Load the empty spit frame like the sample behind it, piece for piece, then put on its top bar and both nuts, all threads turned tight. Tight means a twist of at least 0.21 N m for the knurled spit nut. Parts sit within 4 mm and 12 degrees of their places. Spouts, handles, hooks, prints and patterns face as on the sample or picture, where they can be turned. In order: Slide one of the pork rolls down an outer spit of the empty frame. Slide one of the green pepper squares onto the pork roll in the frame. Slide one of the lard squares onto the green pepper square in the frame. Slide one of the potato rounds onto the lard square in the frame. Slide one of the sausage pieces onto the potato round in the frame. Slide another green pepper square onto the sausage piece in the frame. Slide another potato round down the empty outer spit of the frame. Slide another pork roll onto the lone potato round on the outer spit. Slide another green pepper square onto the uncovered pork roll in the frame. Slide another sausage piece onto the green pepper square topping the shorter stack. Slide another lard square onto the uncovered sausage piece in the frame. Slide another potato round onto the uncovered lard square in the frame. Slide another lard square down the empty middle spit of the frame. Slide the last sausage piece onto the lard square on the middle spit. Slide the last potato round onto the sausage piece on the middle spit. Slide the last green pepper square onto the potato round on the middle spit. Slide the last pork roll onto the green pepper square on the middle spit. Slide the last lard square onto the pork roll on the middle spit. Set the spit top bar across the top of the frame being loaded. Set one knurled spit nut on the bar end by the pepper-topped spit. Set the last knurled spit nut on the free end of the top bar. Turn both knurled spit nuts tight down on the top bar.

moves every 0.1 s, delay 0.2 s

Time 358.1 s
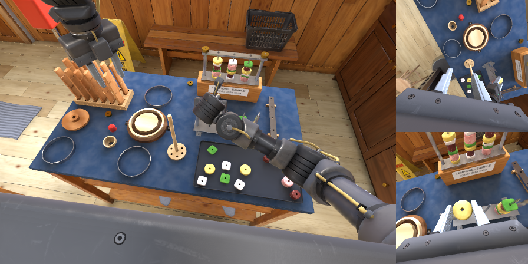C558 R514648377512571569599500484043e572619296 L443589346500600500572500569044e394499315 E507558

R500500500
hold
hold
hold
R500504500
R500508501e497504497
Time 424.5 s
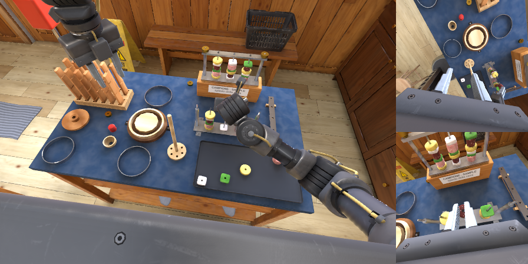C558 R531647374511571570599500484013e583624288 L443589346500600500572500569044e393499315 E507558

R500542499e493512487
R501549500
R501551500
R501549500
R501546499
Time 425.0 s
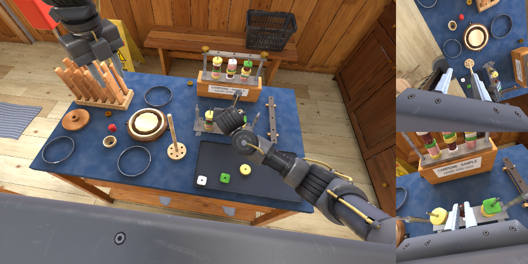C558 R531664374511570571599500484013e581628283 L443589346500600500572500569044e393499315 E507558

R500537499
R500526499
R500514499
hold
hold
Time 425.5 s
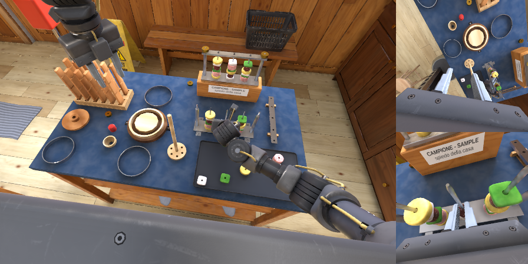C558 R531678374511570571599500484013e578631281 L443589346500600500572500569044e393499315 E507558

hold
R502501499
R501496498
R499492492
R498489483
R498486469500499500500e517500495
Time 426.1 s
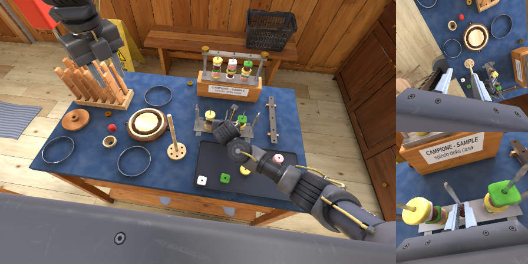C558 R531677373511570570599500484013e579630280 L443589346500600500572500569044e393499315 E507558

R500485459500498500540
R508492454499495500500
R517501454500492500500
R523507454500489500500
R524508455500488500500e545496469
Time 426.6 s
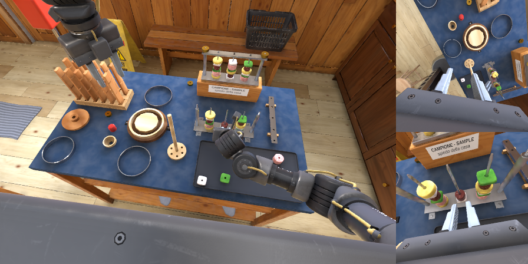C558 R532672355508571570599500489034e595628276 L443589346500600500572500569044e394499315 E507558

R524508455500488500500
R523507456500489500500
R521507460500489500500
R518506466500491500500
R513504476499494500500
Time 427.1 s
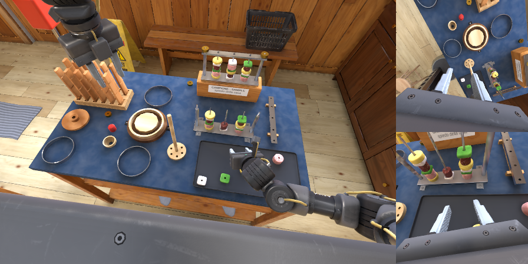C558 R544676332493570571599500510053e616624261 L443589346500600500572500569044e393499315 E507558

R508501485500496500500
R504501493500498500500
R501502497
hold
hold
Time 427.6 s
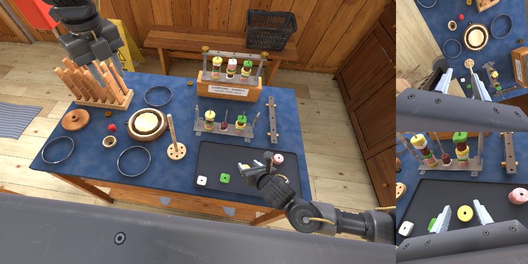C558 R549677322487571570598500519053e623621255 L443589346500600500572500569044e393499315 E507558

hold
R500512500
R500524500
R500527499
R500522500
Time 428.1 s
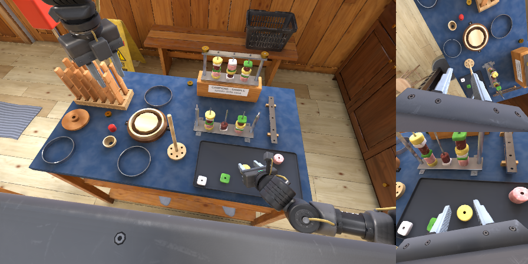C558 R549681322487571570598500518053e622622255 L443589346500600500572500569044e393499315 E507558

R500513500
hold
R500500499
R500500499500500500483
hold
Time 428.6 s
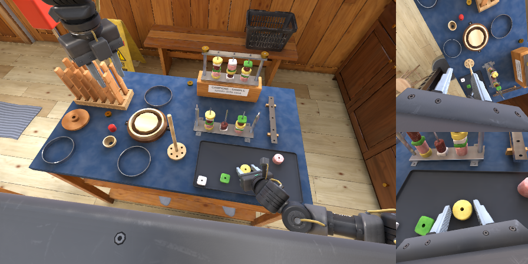C558 R549688322487571570598500518053e620624254 L443589346500600500572500569044e393499315 E507558

hold
hold
R500498500
R500490500
R500479502500500500490
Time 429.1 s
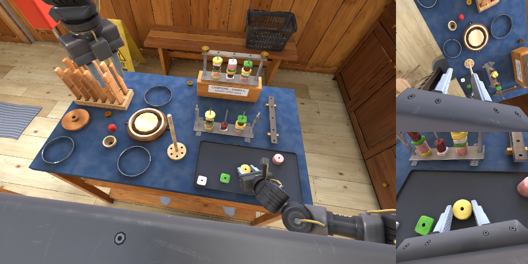C558 R549688322487571569598500518044e620624254 L443589346500600500572500569044e393499315 E507558

R496469512500503500500
R491463523500506500500
R486462533500508500500
R484465538500509500500
R484468541500510500500
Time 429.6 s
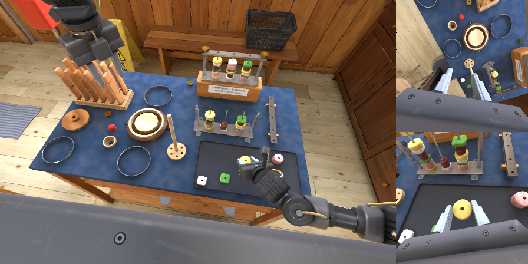C558 R546673330492571570599500512044e617623261 L443589346500600500572500569044e393499315 E507558

R484468541500510500500
R484468540500510500500
R484468540500510500500
R484470541500510500500
R484473543501509500500
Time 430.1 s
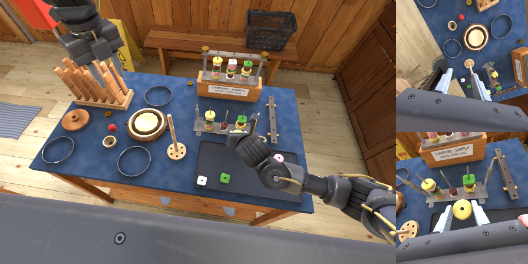C558 R538656351504571570600500494044e602624279 L443589346500600500572500569044e393499315 E507558

R486481543501506500500
R489491540
R493497529500501500500
R497499517
R500500508
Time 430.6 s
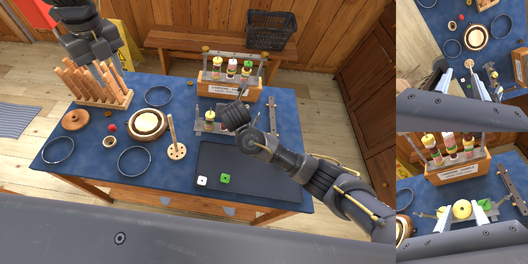C558 R532648372511571569599500484044e583625287 L443589346500600500572500569044e394499315 E507558

R500502502
hold
hold
R500500500
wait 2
R500504499e496502498
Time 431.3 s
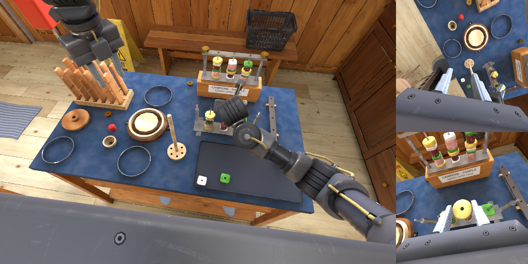C558 R531648374511571570599500484044e582625287 L443589346500600500572500569044e393499315 E507558

R500507499
R500510499
R501512500
R501514500
R500514500500500500510
